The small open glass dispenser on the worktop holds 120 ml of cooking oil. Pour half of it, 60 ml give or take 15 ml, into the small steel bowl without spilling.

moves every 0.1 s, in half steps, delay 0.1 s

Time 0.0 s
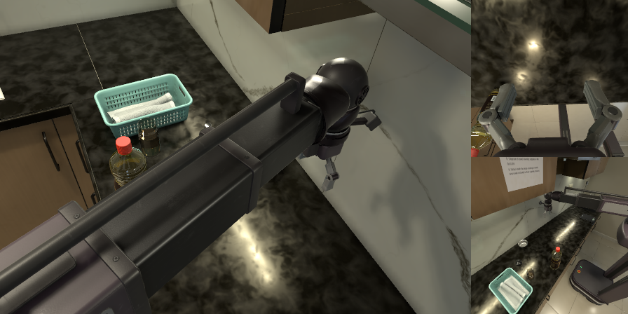C547 R542630361500600499543499410070e524581343

hold
R489500507503498499500
R474500518505496493500
R452498532509494488500
R433498544512492485500
R425496549514490484500
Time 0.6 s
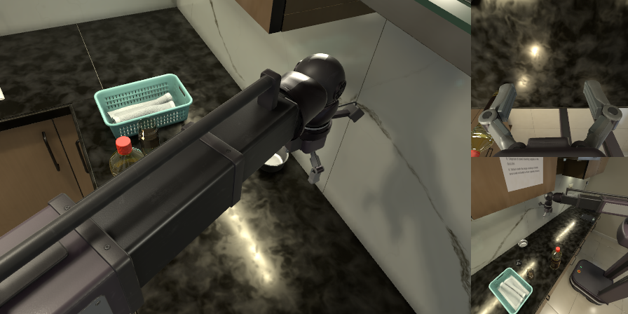C547 R530630368509599507548502412070e512581346

R421494552514490484500
R421492554515490482500
R419490553515490482500
R419490553514490484500
R419488553514490484500
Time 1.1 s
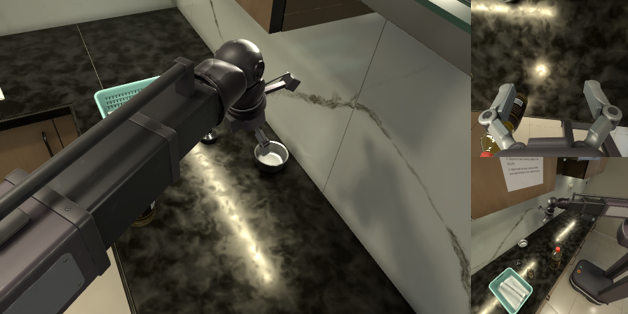C547 R510628382523595520556504417070e487581351

R419486553514490484500
R416484555515490482500
R414484554515490482500
R414482554514488484500
R414480554514488484500
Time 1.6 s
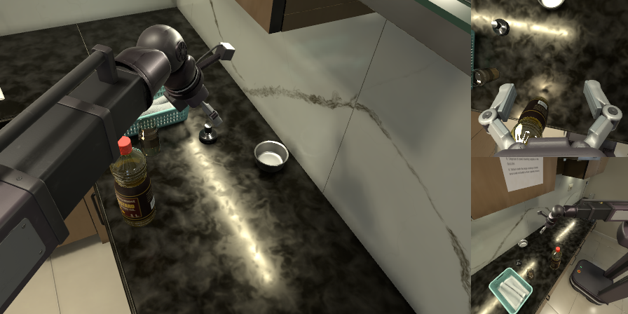C547 R487623397535587535564505424070e462581356

R412478553514490484500
R411478552515490482500
R411478552515490482500
R409476552514490484500
R408474554514488484500
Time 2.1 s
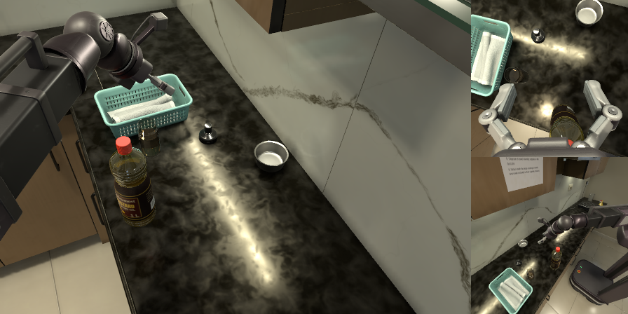C547 R460617413545573551573503431070e437581363

R409474552514488484500
R407474551514490484500
R418476543512492485500
R438482530510494489500
R463488519507496494500
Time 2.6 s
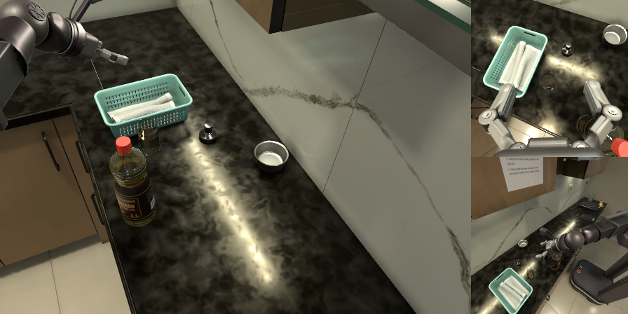C547 R439611424549561562578500437070e416581369

hold
R499500502
R502500501500498500500
hold
hold
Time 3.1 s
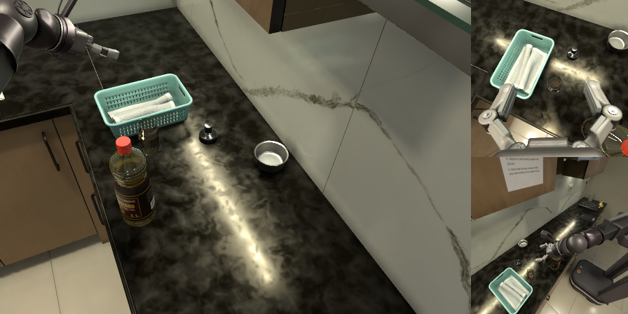C547 R438610424549560563579500438070e414581369

R501502498
R500508500e500510500
R500518500e500518500
R502526501e500528500
R502534501e500534500
R500542500e499540502
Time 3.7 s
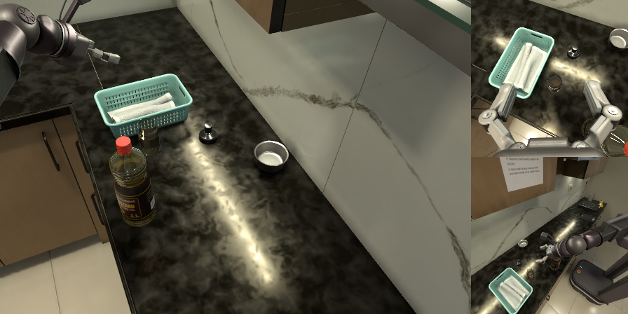C547 R439616424549560563579500438070e415586369

R500550500e499544502
R500556500e501544503
R500556500e503544503
R500550500e500544500
R500550500e500544500
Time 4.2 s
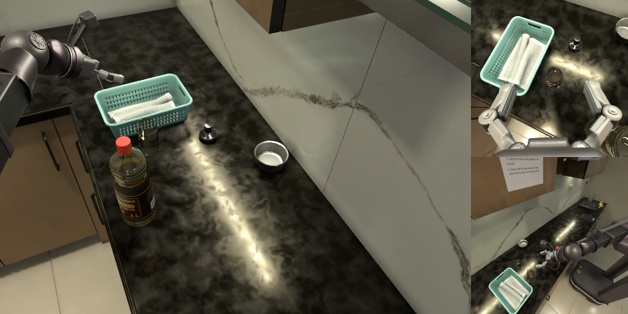C547 R438629424549562562579500438070e415599369

R500550500e500544500
R502552501e502544501
R502552501e502544501
R500552500e500544500
R500552500e500544500
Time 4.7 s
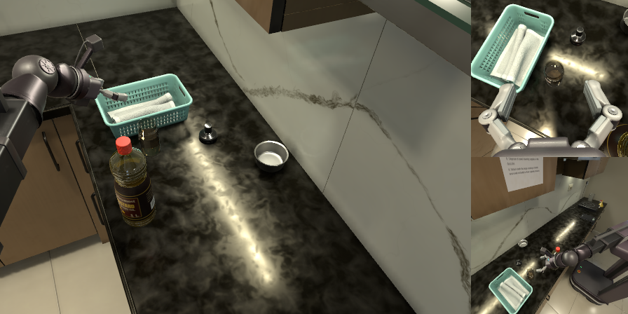C547 R439640424548562562579500438070e415611370

R500552500e500544500
R500552500e500544500
R500552500e500544500
R500550500e500544500
R501550498e500544500
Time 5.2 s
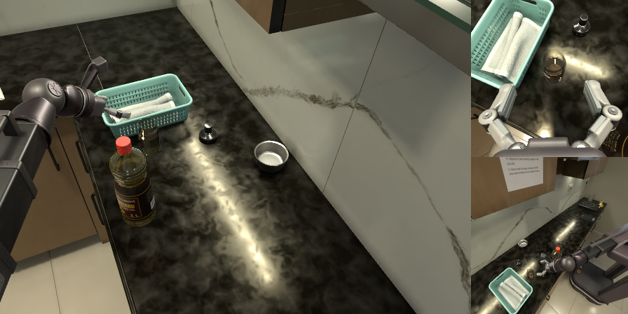C547 R438654424548562562579500438070e415624370

R501548498e500544500
R500550500e500544500
R500552500e499544502
R500550500e499544502
R502550501e499544502
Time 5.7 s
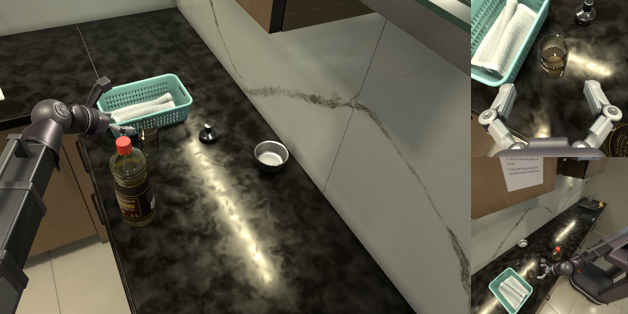C547 R438665424549562562579500438070e415636369

R500550500e499544502
R500552500e499544502
R500550500e499544502
R502544501e498544499
R500536500e497542497
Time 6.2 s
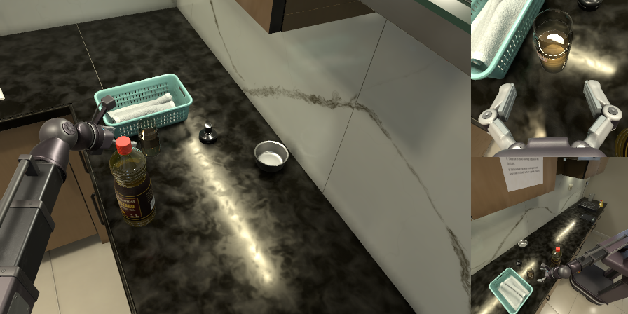C547 R439679424549561562579500438070e415649369

R500524500e499528497
R500512500e500514500
Re500504500
hold
R500500500
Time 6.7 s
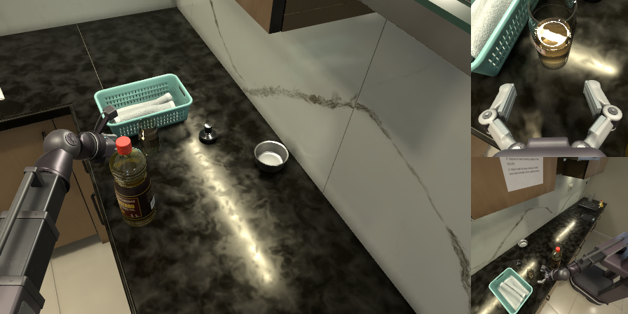C547 R438682424549560563579500438070e414653369

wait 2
R502504501497502501500
R506510502496502505500
R511514506493502506500
R513516511491502507500
R520516520491502507500
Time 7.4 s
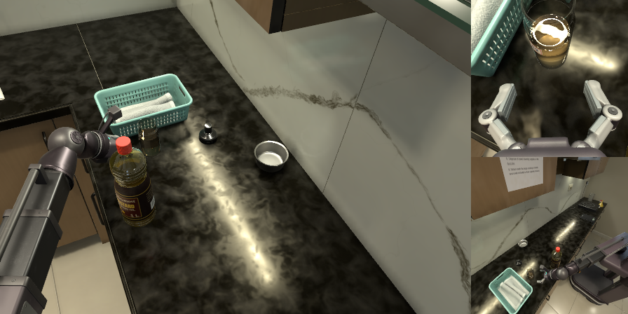C547 R441685426547566558577500437070e417653372

R528510529492502505500
R532506535
R533502538
R529500536
R526498533
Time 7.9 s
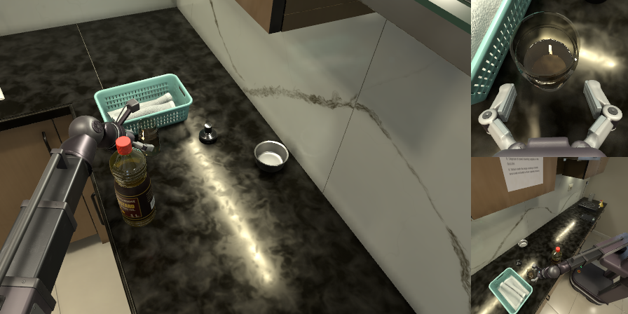C547 R449687436546569556577500436070e424653383

R523498525
R515500518
R507500509
hold
hold
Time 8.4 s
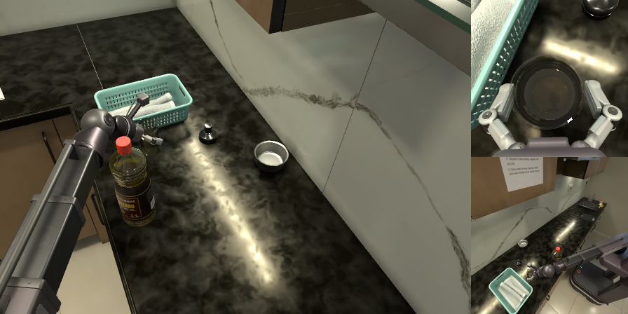C547 R452687439546569556577500436070e427653387

R500498500500500500460
R500500500500500500460
R500500500500500500460
R500500500500500500460
R500498500500500500460
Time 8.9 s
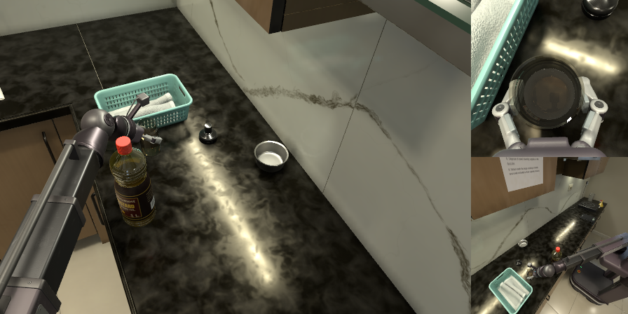C547 R452687439546569556577500436052e427653387

R500500500500500500490
R500500500500500500490
R500500500500500500490
hold
hold
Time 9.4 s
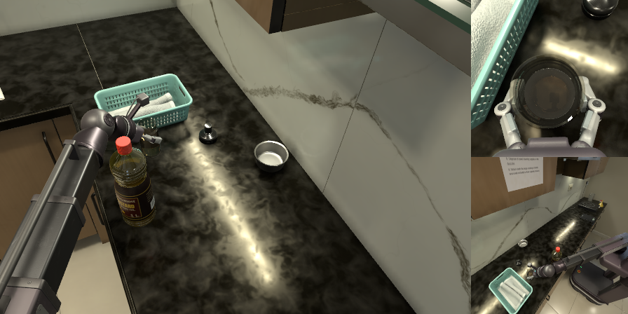C547 R452687439546569556577500436052e427653387

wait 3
R500496500
R500486500e500486500
R500470500e500472500
R500456500e500460500
R500446500e497456497
R500440500e496456494
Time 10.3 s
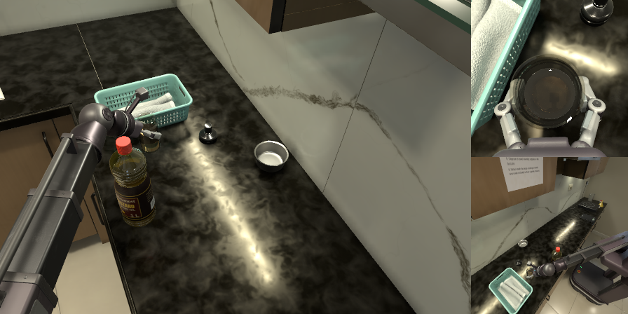C547 R452680439547568556577500436052e427645387

R501442498e498456495
R501446498e499456497
R500450500e500456500
R500448500e498456499
R500446500e498456499
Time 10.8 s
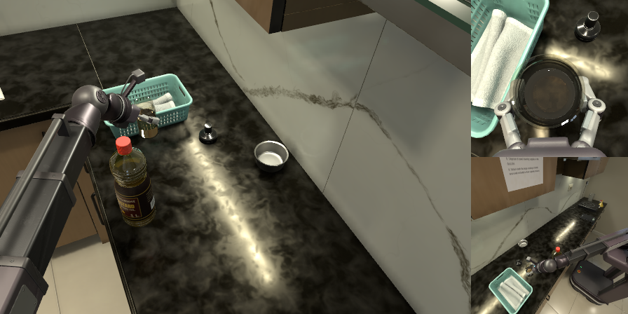C547 R452665439547567557577500436052e427632387

R500446500e498456499
R500450500e500456500
R500460500e503456503
R501476498e503472503
hold
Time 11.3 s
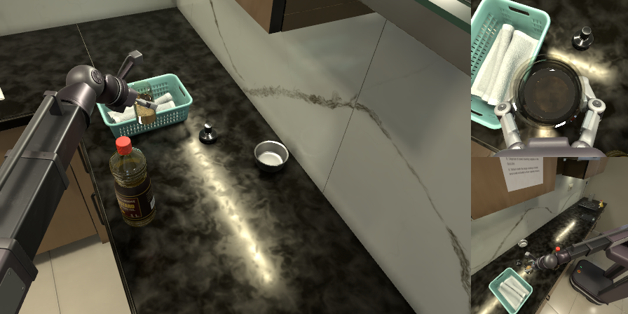C547 R452655439546569556577500436052e427621387

R500500500
hold
hold
R510498497
R522500497499498502500
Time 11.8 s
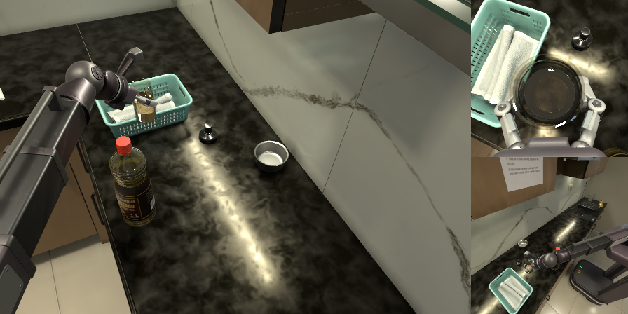C547 R452655439547568556577500436052e428621387

R536500496499494502500
R546500496497494501500
R558504492496492501500
R570508489493490502500
R576510483491490501500
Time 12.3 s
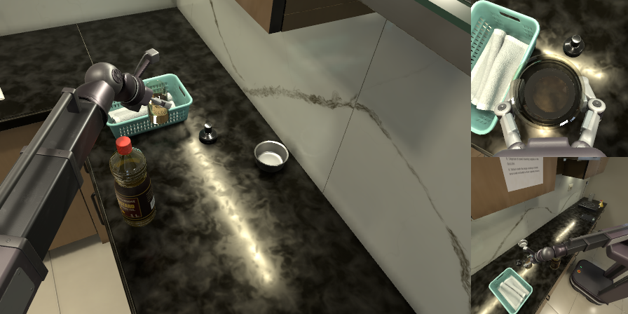C547 R467656437542571557581499442052e442621385

R580510480487490502500
R579514476485490501500
R581516472482488502500
R581518470482488502500
R582516468480490501500
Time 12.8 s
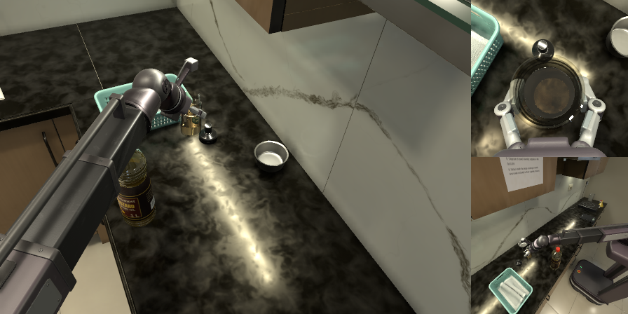C547 R486659431535579551587493451052e464621383

R583516464478490501500
R584516463477490500500
R584516463477490500500
R584514463479488499500
R585512461479488499500
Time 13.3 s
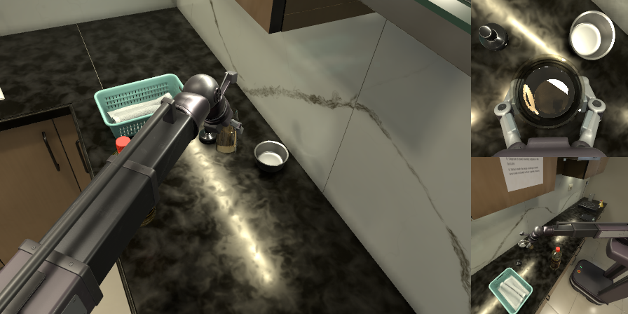C547 R511664421530588536592484463052e486621381

R585510461479490499500
R583510464479492499500
R578508467482492498500
R568504472484492496500
R555502478488492498500
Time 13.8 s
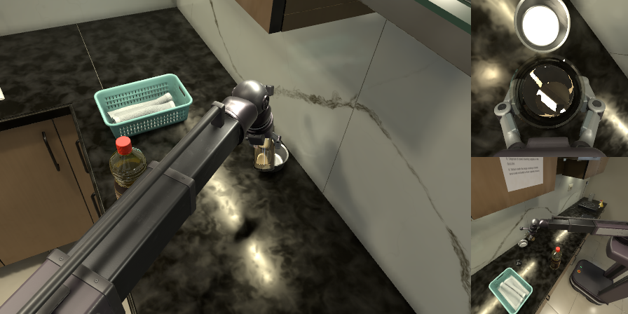C547 R531667412528593524594478474052e506621379

R540502485492494499500
R528502489494498498500
R515500495
hold
hold
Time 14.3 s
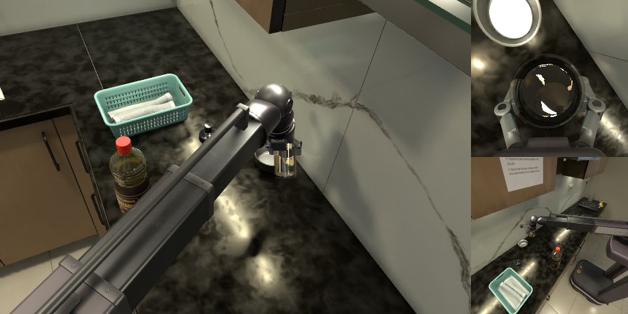C547 R540667409529594519595475479052e512621379

hold
R498504499
R498516499e500518500
R500534500e502532501
R500548500e504542501
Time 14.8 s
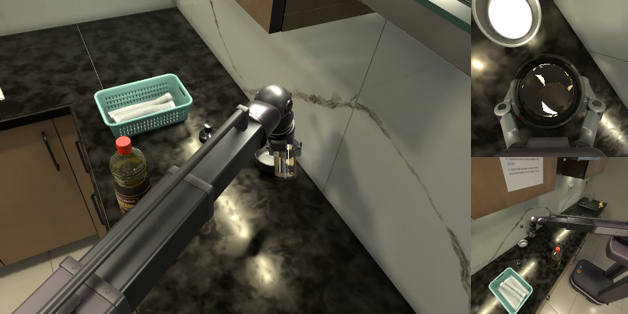C547 R540670409529594519595476478052e512625379

R500552500e504546501
R501548498500498500500e502544501
R501540498e501542498
R500522500500500500500e500524500
Re499508502
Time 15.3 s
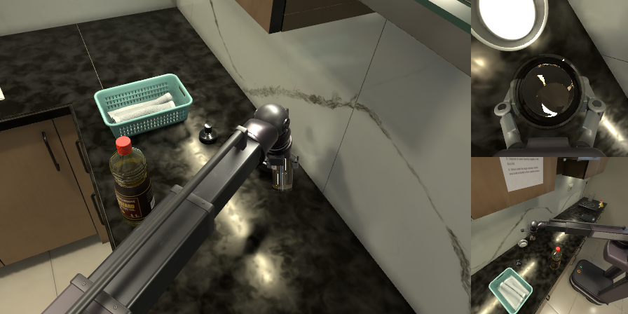C547 R540682409528594519595476479052e512636379

hold
hold
hold
R499502504494500500500
R497502508486500497500
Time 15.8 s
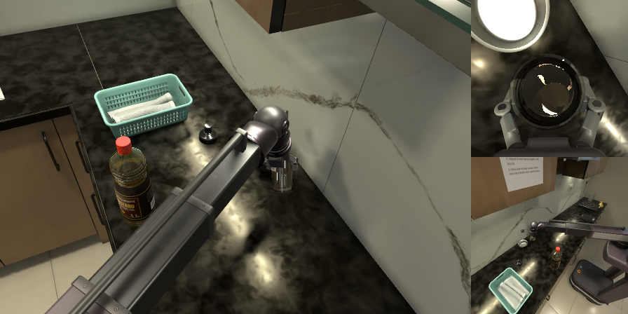C547 R540682409528594518595476479052e512636380

R497502514478500496500
R496502516472500496500
R498500516470500495500
R498496516470500495500
R497494514472500496500
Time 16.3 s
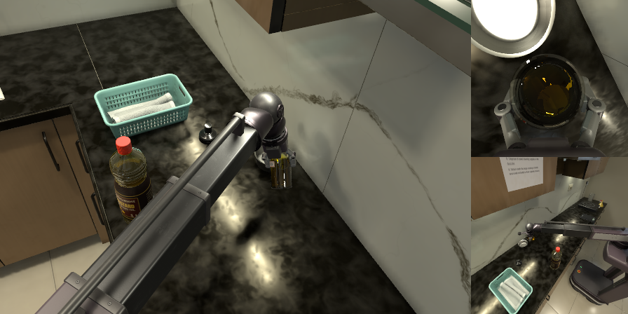C547 R539682413532595494594468487052e511636395

R498492510474500495500
R500492506478500496500
R498492506482500498500
R499492504484500498500
R499492502485500499500
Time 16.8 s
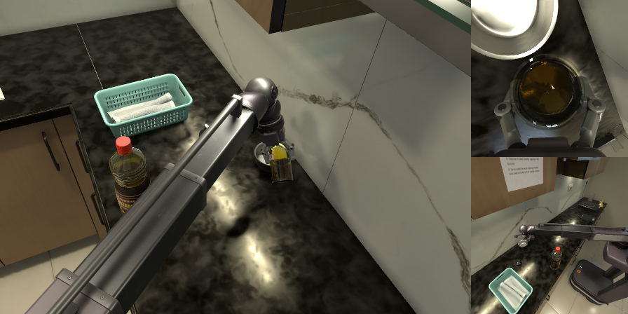C547 R539680415534591477593463493052e510636406

R500492500486500497500
R500492500486500497500
R500490500486500497500
R500490500486500497500
R499490502485500499500
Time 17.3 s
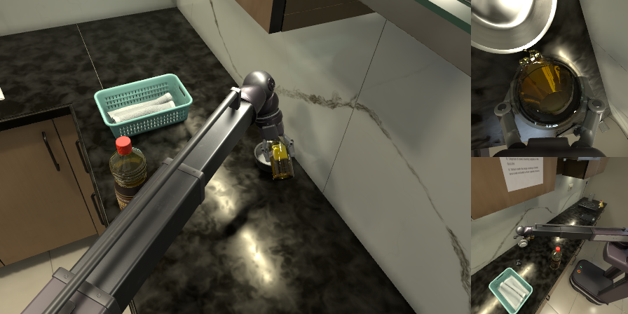C547 R539678415537586465592460498052e509636411

R499488502485500499500
R500488500486500497500
R500488500488500498500
R500488500488500498500
R500488500486500497500
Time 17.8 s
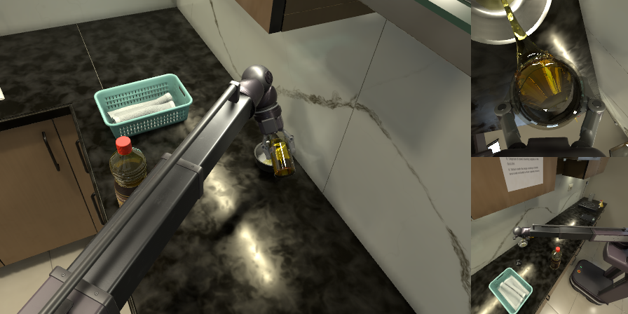C547 R539675415538581454591459503052e508636416

R500488500488500498500
R500492500492500499500
R500496500
hold
hold
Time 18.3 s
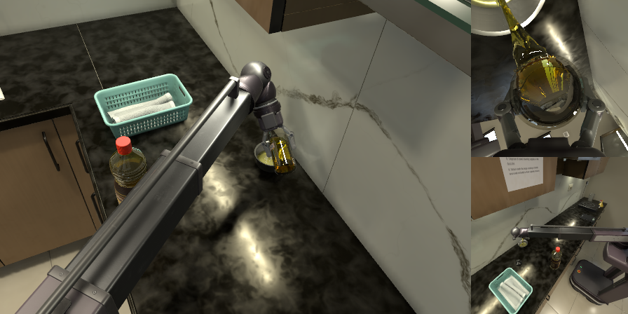C547 R539673415539577449591458506052e508636419

hold
hold
hold
hold
hold
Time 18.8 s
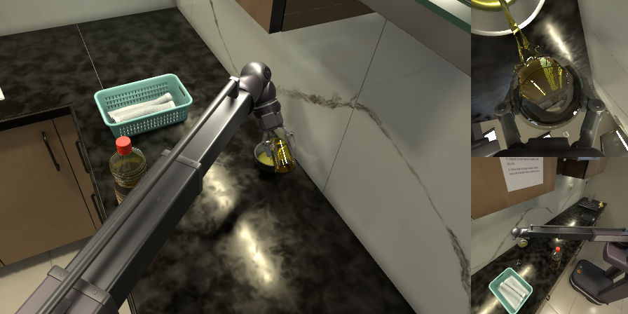C547 R539673415539577449591458506052e508636419

hold
R500504500504500501500
R500508500510500502500
R499514497516500502500
R499518497522500504500
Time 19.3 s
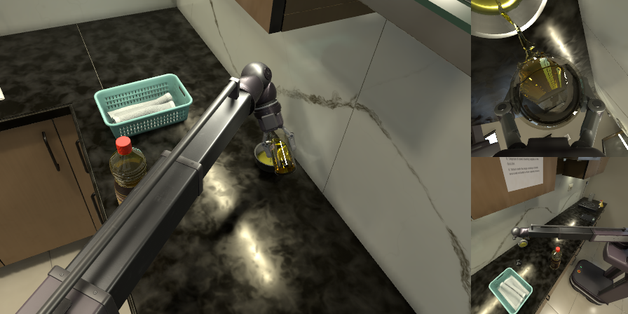C547 R539675415538580454591459503052e508636416

R500522500528500504500
R500522500532500505500
R499520497534500506500
R500516494534500506500
R502512490535500504500
